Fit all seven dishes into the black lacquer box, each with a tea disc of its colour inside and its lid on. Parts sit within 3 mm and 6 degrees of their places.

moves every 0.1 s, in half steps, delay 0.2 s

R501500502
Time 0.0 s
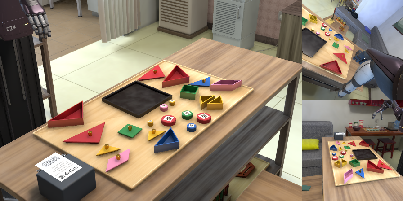C530 R406626594500600500564500423081t513490603i518589604m503590605r489590602l476588586e332562585

hold
Ri501500500r500491501l500498501
Rm501500500r500464495l502480506
Ri502500500m502500500r502447473l505455497
Rr502457456l506449473
Rl503468461
Rl502490471
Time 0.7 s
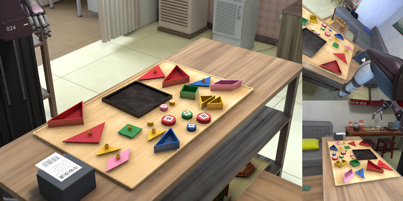C530 R406626594500600500564500423081t513490603i519589604m504590605r489553596l478565591e332562585

Rl500500486
Rt500501500i500499500m500499500r500501496
R510500497500492500500t500512501i500485501m500488500r500501496
R523500488501480502500t500512501
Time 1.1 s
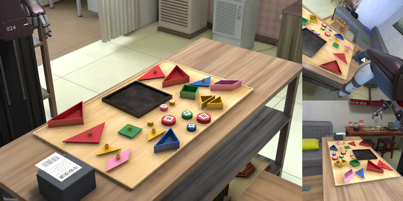C530 R406626594500600500564500423081t513489603i520589604m505590605r491533560l482532554e332562585

R537504481501468502500t500514501i500488500m500488500
R549510472502456504500t500513500i500489500m500488500
R556516469502450504500t500513500i500488500m500488500
R561524466502446504500t500513500i500488500m500488500
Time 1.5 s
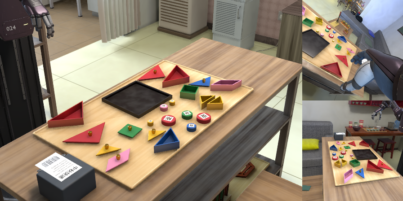C530 R409626593499600501571501429064t513500604i520575605m505579605r491534556l482532551e332565582

R561538466502444504500t500511500i500489500m500488500
R561552466502444504500t500509500i500495500m500493500e541562465
R561572466502446504500t500503500i500496500m500495500e549570468
R559592470500448504500m500499500e554580470
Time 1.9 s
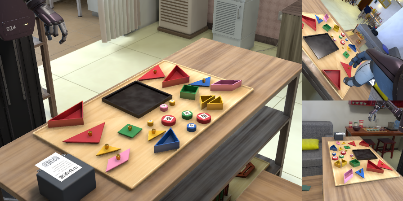C530 R421631585496600502592505462031t513517605i520560605m505562605r491534555l482532551e338575574

R550610474499454503500t501510497i499493498m500494498r500500499l501501498e553588472
R541620479499462503500t500502500i500499500m500499500r501500500l501501499e548588480
R530624484498472501500t501510498i500496499m500495499r500500499l500501499e542588485
R522626491498480501500t499496501i501503501m500501501r500500501l500500501e536586491
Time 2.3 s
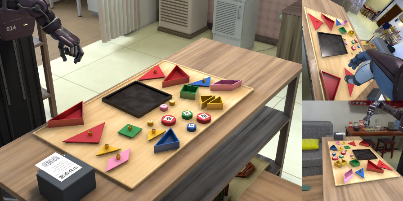C530 R433648578492600501600508497021t513523604i520555605m505557605r491534555l482532550e348591568

R514622497500486500500e531580495
R508612498500490500500e527568500
R504594500
R503572501
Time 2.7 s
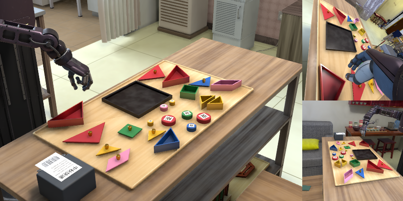C530 R438671575491600499599509512016t513526604i520554605m505555605r492534555l482533550e356608566

R501542502
R499518503
hold
hold
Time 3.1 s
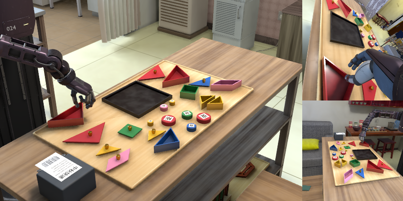C530 R438689575491600499598509515021t512522604i520556605m505556605r492534556l482533550e359617566

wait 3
R500498504
hold
R502498504
hold
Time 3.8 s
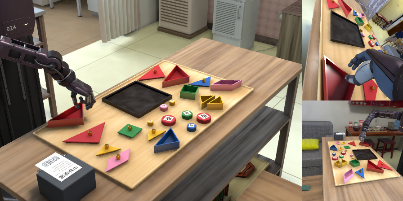C530 R438690575491600499598509515021t512522604i520556605m505556605r492534556l482533550e359617566

hold
R499500503t500502500i500498500m500498500
R499514503t500506500i500494500m500495500
R499530503m500495500
R499536503t500505500i500494500m500494500
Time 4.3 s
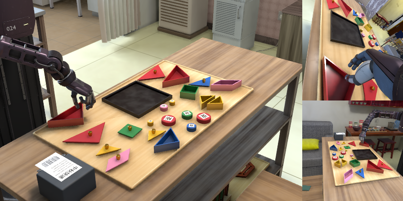C530 R439690575491600499598509515019t512523604i520555606m505555605r492534556l482533550e359617566

R499532503t500504500i500494500m500494500
R501518502t500504500i500494500m500494500
Rt500504500i499494500m500494500
Rt500505500m500495500
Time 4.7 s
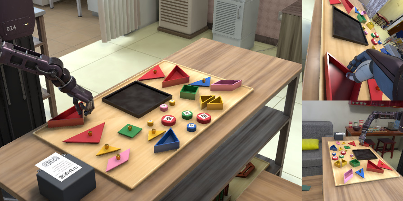C530 R438696575491600499598509515005t513530605i520547606m505548606r492534556l482533550e360622567

Rt501507498i499495498m500497498r500500499
Rt503522490i497488495m499490494r500500498l500500498
R499496503t505535479i495482490m498484489r500500497
R499474503t506537475i494480489m498482488l501500498
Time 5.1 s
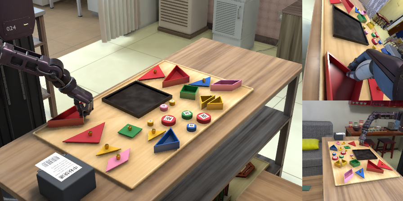C530 R438697575491600499598509515000t513532605i520544606m505544606r492534555l482533550e360622567

R501450502t506537475i494479488m498481487r500500498l501500498
R502430504r500500498
R500422504r500500498l500500498e492452497
R500430504r500500498l500500498e493454499
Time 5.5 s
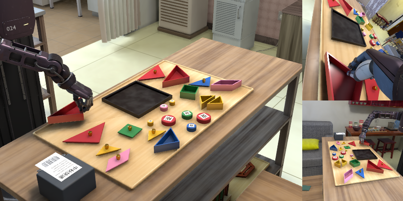C530 R438692575491600499598509515000t513534604i520543605m506543605r492534553l482533548e359620566

R499446503e496468500
R501470502m498481488r500500498l500501498e496484500
R501488502
hold
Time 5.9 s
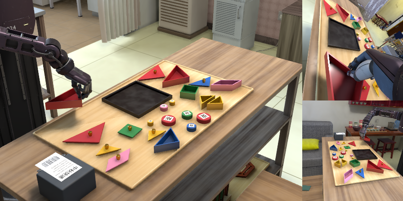C530 R438678575491600499598509515000t513534604i520543605m505543605r492534550l482533545e357611566

Rr500501498l500501499
hold
B501502501
B504510504
B509520508
